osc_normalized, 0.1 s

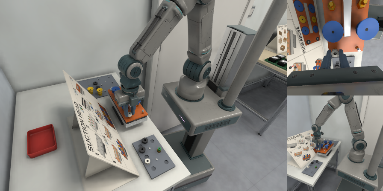R 446 112 118, 0 0 -100, -99 -17 0, 20. Base. Camera 586 590 621, -30 -72 -63, -94 33 7

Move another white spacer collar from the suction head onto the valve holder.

[-0.015, 0.057, 0.037, 0.000, 0.000, 0.000, 1.00, 0.000, 0.000, 0.000]
